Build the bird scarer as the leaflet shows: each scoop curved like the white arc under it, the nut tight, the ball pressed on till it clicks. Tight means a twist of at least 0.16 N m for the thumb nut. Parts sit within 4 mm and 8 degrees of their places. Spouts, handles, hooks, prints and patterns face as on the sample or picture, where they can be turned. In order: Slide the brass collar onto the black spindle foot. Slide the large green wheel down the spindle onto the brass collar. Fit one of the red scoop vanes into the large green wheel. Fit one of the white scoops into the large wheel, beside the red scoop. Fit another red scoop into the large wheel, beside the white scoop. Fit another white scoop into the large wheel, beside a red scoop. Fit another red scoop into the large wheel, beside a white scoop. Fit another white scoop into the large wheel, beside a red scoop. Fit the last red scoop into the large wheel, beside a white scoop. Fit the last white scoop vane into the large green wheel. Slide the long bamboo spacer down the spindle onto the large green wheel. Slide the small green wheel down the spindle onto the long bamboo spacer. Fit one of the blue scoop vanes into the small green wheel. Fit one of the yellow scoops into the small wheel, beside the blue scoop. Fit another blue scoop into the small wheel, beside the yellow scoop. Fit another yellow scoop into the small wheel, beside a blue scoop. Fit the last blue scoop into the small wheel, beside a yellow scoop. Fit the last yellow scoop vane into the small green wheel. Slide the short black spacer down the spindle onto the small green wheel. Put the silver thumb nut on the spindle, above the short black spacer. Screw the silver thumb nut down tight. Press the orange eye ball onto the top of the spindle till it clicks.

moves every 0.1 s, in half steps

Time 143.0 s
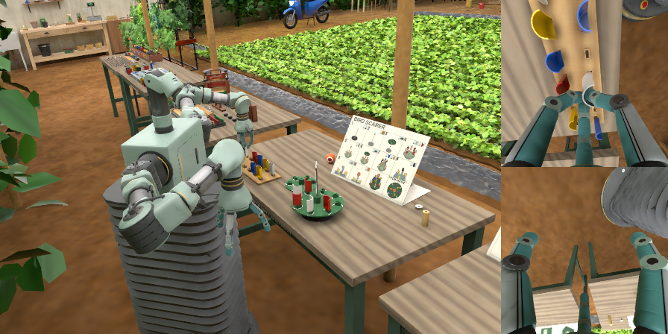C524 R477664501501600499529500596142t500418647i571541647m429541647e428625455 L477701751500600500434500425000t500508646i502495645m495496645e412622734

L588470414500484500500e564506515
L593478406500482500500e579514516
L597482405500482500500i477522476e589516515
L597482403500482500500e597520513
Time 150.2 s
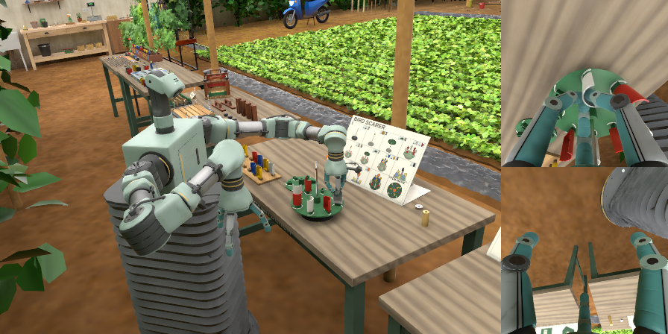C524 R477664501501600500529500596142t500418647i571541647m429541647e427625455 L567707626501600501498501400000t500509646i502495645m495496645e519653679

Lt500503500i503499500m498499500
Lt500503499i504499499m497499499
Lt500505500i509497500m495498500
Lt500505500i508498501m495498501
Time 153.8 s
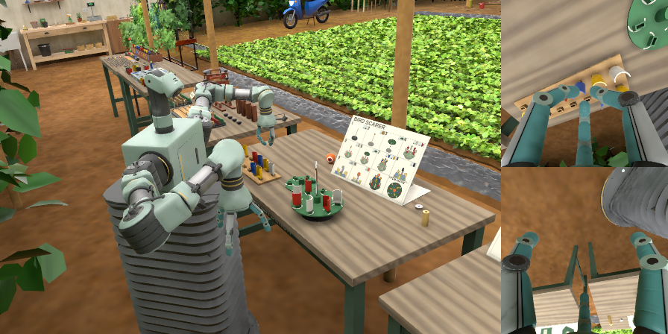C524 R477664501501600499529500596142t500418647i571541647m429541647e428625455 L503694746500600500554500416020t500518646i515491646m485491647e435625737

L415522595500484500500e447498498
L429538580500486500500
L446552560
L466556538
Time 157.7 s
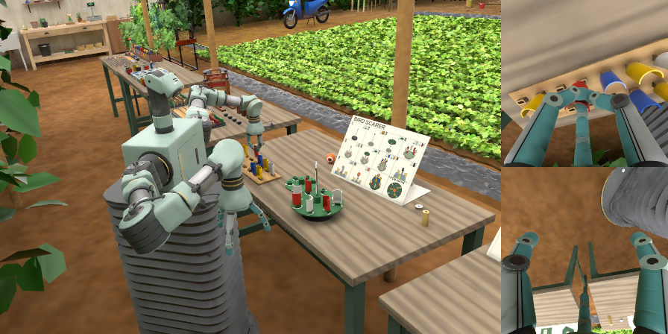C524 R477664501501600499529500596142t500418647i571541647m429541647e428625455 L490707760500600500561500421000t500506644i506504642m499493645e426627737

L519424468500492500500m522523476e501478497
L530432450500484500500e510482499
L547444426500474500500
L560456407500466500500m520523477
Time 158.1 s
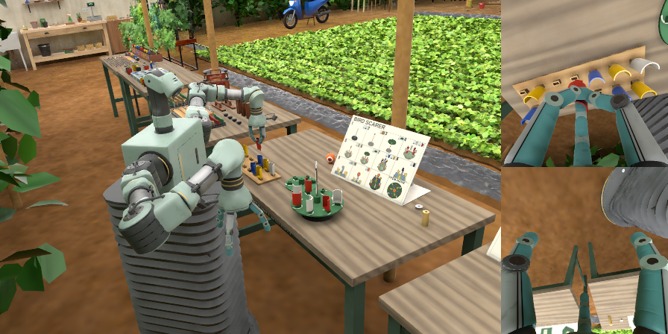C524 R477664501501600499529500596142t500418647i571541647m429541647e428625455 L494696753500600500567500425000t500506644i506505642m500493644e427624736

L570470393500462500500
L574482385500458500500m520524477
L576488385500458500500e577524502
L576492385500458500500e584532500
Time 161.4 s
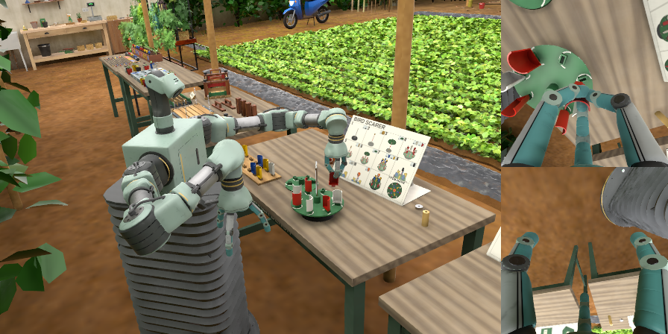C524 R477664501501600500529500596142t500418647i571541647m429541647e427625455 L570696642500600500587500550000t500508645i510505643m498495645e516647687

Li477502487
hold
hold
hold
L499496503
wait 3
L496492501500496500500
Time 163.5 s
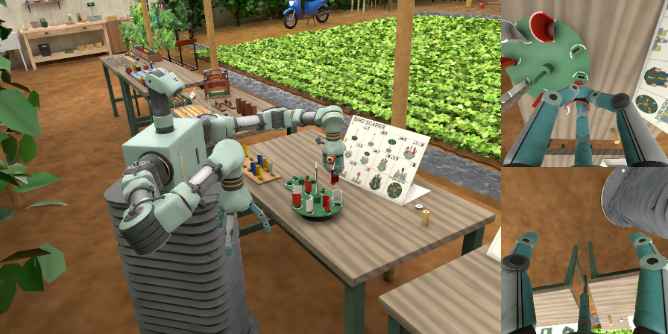C524 R477664501501600500529500596142t500418647i571541647m429541647e427625455 L569693642504600502541496591000t500508645i509506643m498495645e516646689

L493500498499454496500
L494500500499454496500
L494500500499454496500
L496500501499456496500e501500497
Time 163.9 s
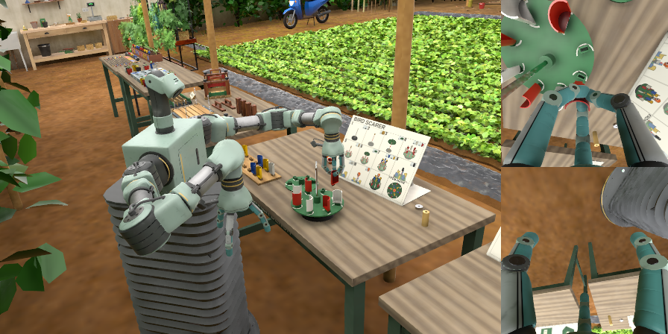C524 R477664501501600500529500596142t500418647i571541647m429541647e427625455 L568693642506600503515496599000t500508645i509506643m498495645e515647689

L496502501499456496500
L496502501499456496500e500496500
L496504499497458497500
L496508499497468497500
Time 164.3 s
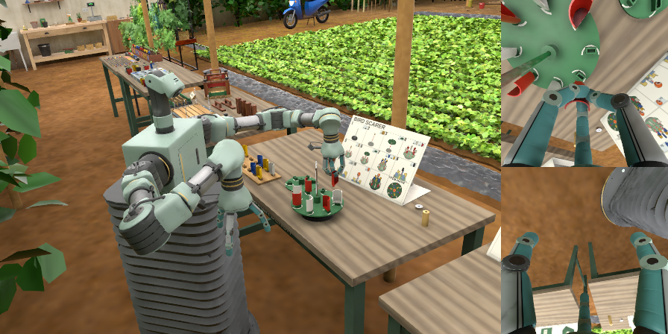C524 R477664501501600500529500596142t500418647i571541647m429541647e427625455 L568694642507600504490497599000t500508645i509506643m498495645e515647690

L496512499497480499500
L498510501499490498500
hold
hold
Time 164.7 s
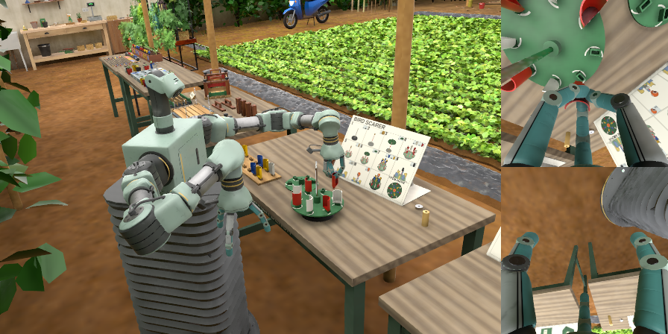C524 R477664501501600500529500596142t500418647i571541647m429541647e427625455 L568696642508600503480498598000t500508645i509506643m498495645e515649690

hold
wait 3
L498506501503504501500
L499518498503508503500
L501532497504510505500
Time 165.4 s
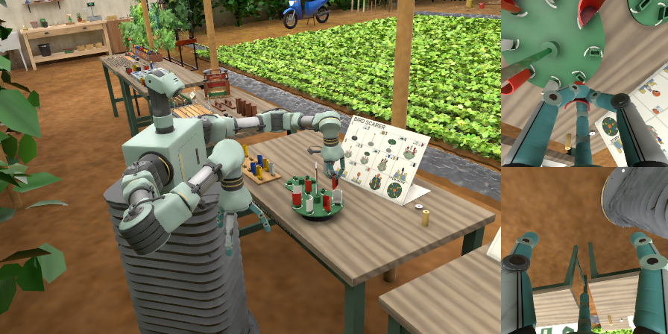C524 R477664501501600500529500596142t500418647i571541647m429541647e427625455 L568698642507600504483497598000t500508645i509506643m498495645e515649690

L501540497504508505500
L500540500
L498536501
L498532501
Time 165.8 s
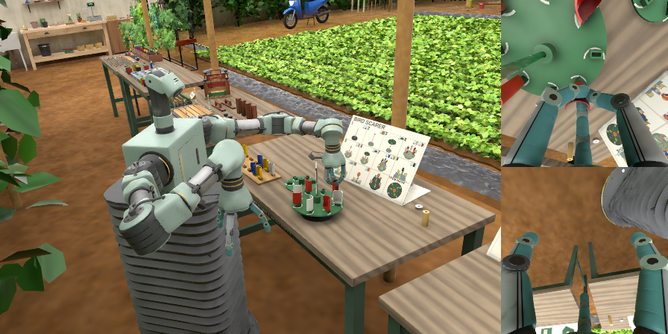C524 R477664501501600500529500596142t500418647i571541647m429541647e427625455 L569705642505600506486495599000t500508645i509506643m499495644e515652688

L498528501
L496532499t500482489i475504485m515520484
L496536499t500480487i478504485m517524480
L496532499t500479486i473506480m520524478
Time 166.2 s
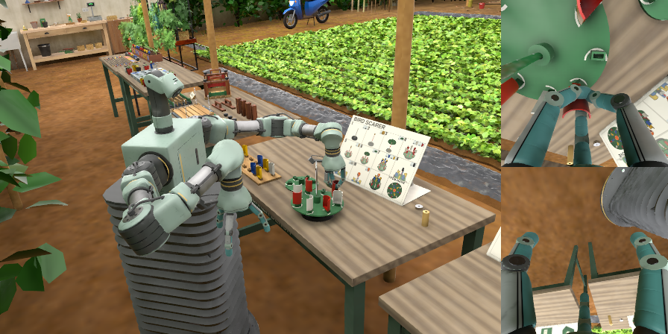C524 R476664501501600500529500596142t500418647i571541647m429541647e427625455 L569709641506600506486495599000t500507644i507507642m502494643e515654687

Lm517523479
Lm515523481
hold
Lt500481487i473502482m510522485
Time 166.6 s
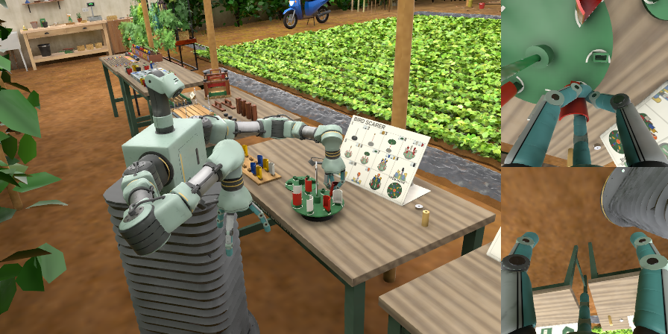C524 R476664501501600500529500596142t500418647i571541647m429541647e427625455 L568710641505600506486495599003t500506644i509509642m506494641e515656687

L499496503t500486492i478499488m504519491
L499498503
L499502503
L499504503t500485491m505519491
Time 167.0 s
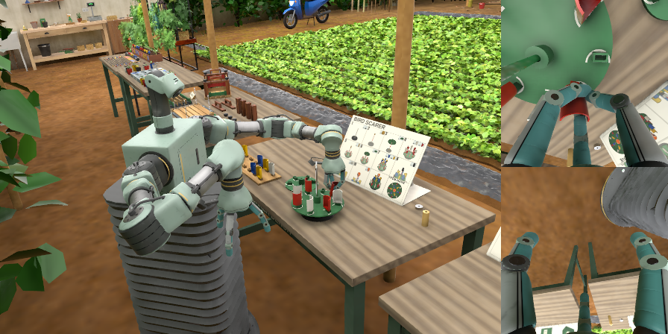C524 R476664501501600500529500596142t500418647i571541647m429541647e427625455 L568711641505600506486495599003t500507645i510508643m506494641e515656688

L499506503
hold
L500500500t500484490i475500486m507520489
Lt500481488i472502483m509522486
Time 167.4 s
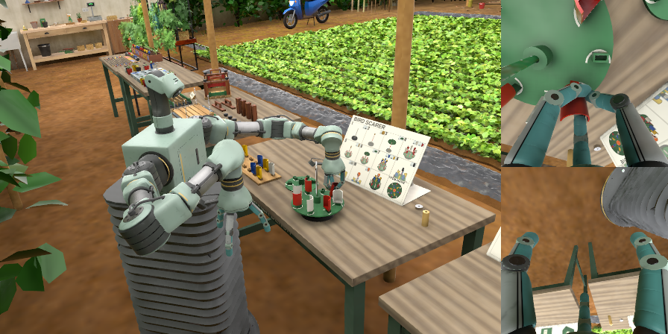C524 R476664501501600500529500596142t500418647i571541647m429541647e427625455 L568711642505600506486495599003t500507645i510508643m506494641e515656688

Lt500479486i470503480m512523483
Lt500478485i469504478m513523481
hold
L498492501
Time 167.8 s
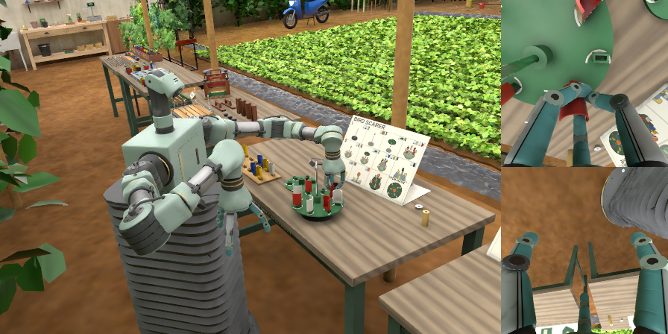C524 R477664501501600500529500596142t500418647i571541647m429541647e427625455 L568711641505600506486495599003t500506644i510509643m507493641e515656687

L498482501t500481488i471503482m510523485
L499464503t500486492i477500488m504520491
L499450503500502500500
L498440501t500485491i476500487m505520490
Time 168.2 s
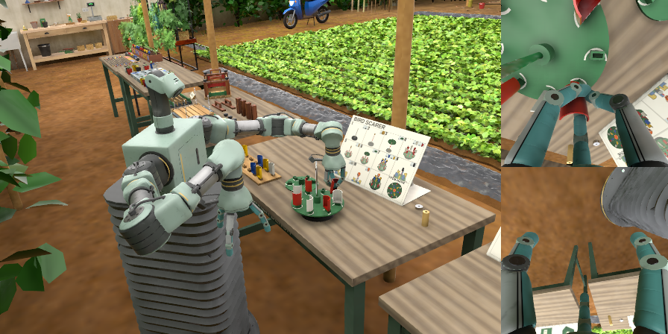C524 R477664501501600500529500596142t500418647i571541647m429541647e427625455 L568706642505600506486495599003t500506645i510508643m506494642e515654688

L498440501m506520490
L498450501
L498462501
L498478501
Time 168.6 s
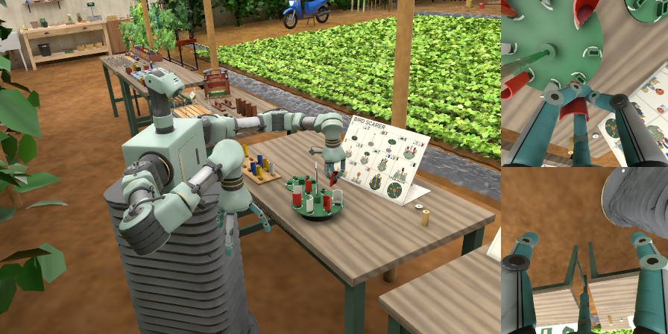C524 R477664501501600500529500596142t500418647i571541647m429541647e427625455 L569698642505600506486495599003t500506645i510508643m506493642e516649688

hold
hold
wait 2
L498490501499502498500
L500484500499506498500
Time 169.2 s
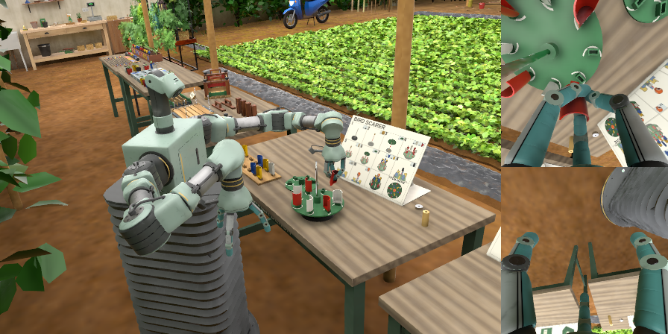C524 R477664501501600500529500596142t500418647i571541647m429541647e427625455 L569697642505600506487495599003t500506645i510508643m506493642e516648688

L503484501496516495500
L507492502495526491500
L507502502494534487500
L508506504493538485500
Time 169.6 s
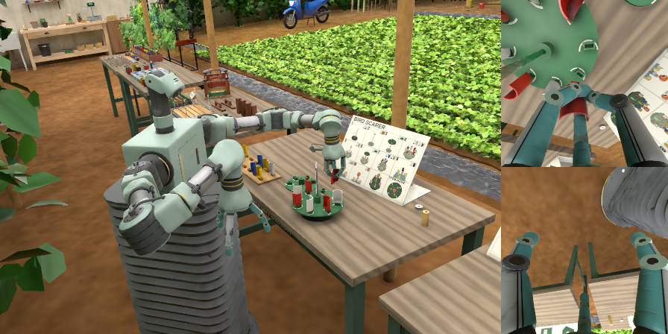C524 R477664501501600500529500596142t500418647i571541647m429541647e427625455 L570696642511599502502498600003t500506645i510508643m506493642e515648690

L506508504495540485500
L505510503494540483500
L504512501496540482500
L503514501496538482500
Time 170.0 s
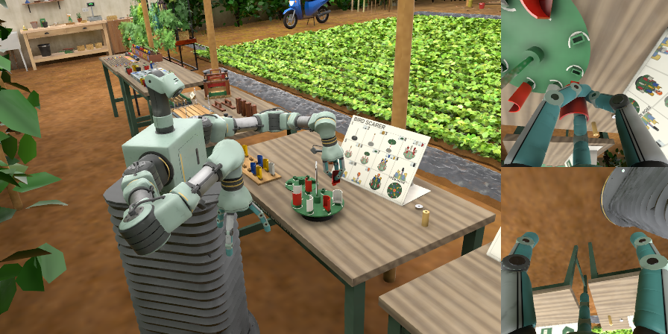C524 R477664501501600500529500596142t500418647i571541647m429541647e427625455 L572699642520598495525499597003t500506645i510508643m506493642e512650695

L501516502498528488500
L499516503498518492500
L498512501
hold
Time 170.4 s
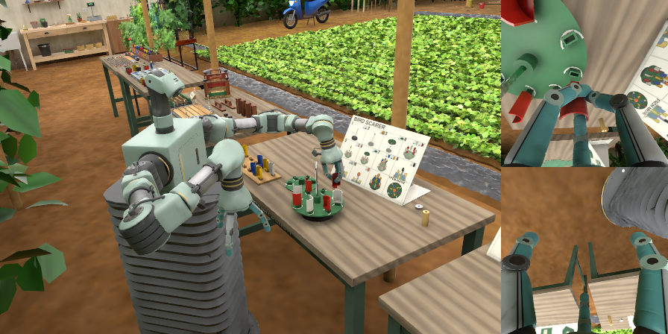C524 R477664501501600500529500596142t500418647i571541647m429541647e427625455 L572701642524597492535499594003t500506645i510508643m506493642e509653697

hold
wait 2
L500506500
L500518500502498499500
L502530499
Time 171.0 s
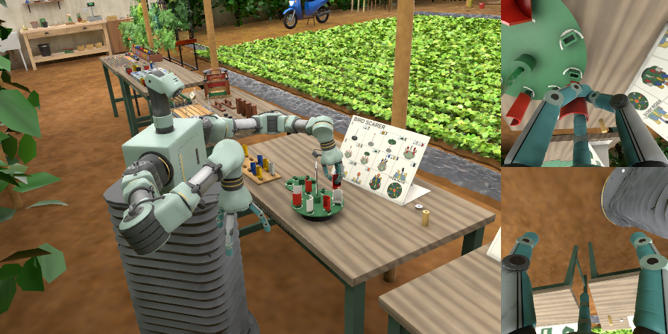C524 R477664501501600500529500596142t500418647i571541647m429541647e427625455 L572703642524597492535499594003t500506645i510508643m506493642e509653697

L500536500
L500534500
L498528501
L498520501
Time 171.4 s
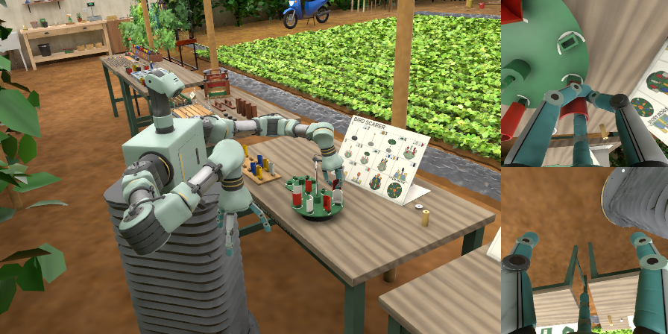C524 R477664501501600500529500596142t500418647i571541647m429541647e427625455 L573709642524597493534498594003t500506645i510508643m506493642e509657697

L498514501
L498508501
hold
Lt500482489i473502484m509522487
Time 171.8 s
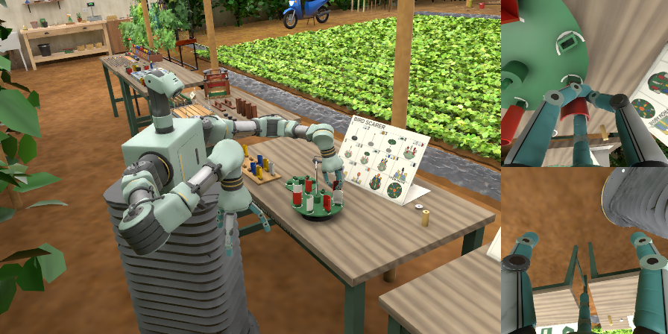C524 R476664501501600500529500596142t500418647i571541647m429541647e427625455 L573710642524597493534498594003t500506645i510508643m506493642e509657697

Lt500480487i470503481m511523484
Lt500478484i468505477m514524480
L498504501
L498508501t500478485i468504478
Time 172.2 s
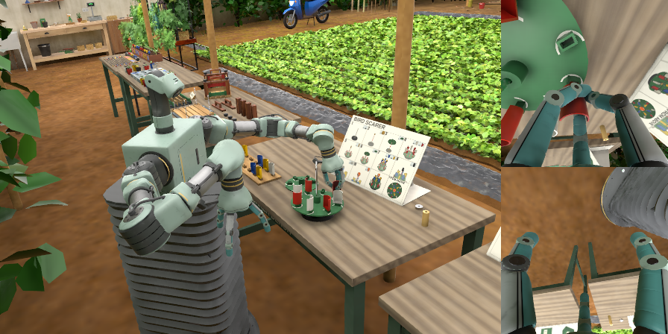C524 R477664501501600500529500596142t500418647i571541647m429541647e427625455 L573711642524597493534499594003t500505644i509509643m507493641e509657696

L496514501m513524481
L496520501
L496526501501500502500
L496528501
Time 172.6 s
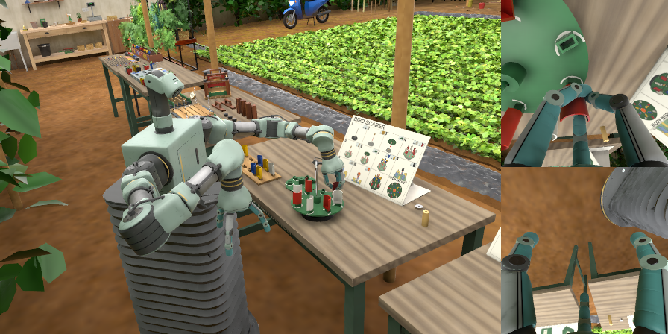C524 R476664501501600500529500596142t500418647i571541647m429541647e427625455 L573712642524597493534499594003t500505644i509509643m507493641e509658696

L496528501
L497524503
hold
Lm516520481
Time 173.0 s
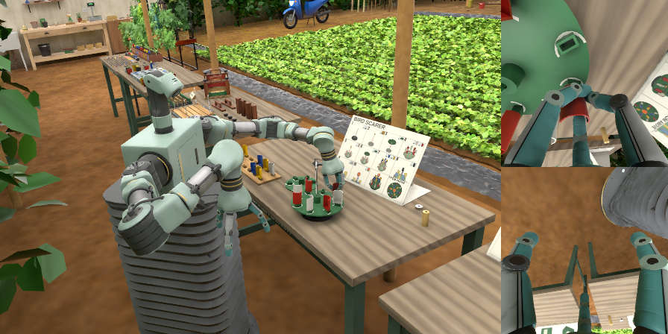C524 R476664501501600500529500596142t500418647i571541647m429541647e427625455 L573713642524597492534499594003t500505644i509509643m508493640e509659696

L495520504501500502500
hold
L494518502
L494512502
L494508502
L494502502
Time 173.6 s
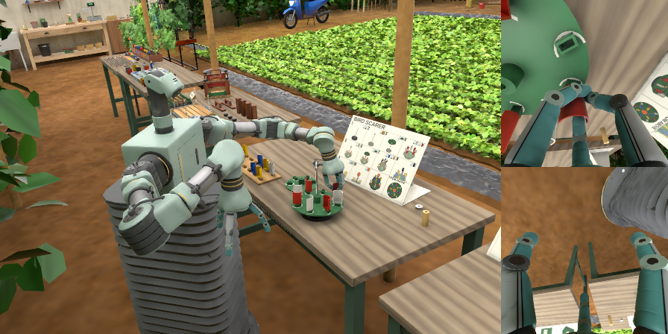C524 R476664501501600500529500596142t500418647i571541647m429541647e427625455 L573713642524597492534499594003t500504644i510509643m508492640e509659696

L494498502t500484490i476507484m514513487
L494498502t500494497i491501496m504506496
Lt500501500i500499500m499500500
Lt500502500i501499500m498499500
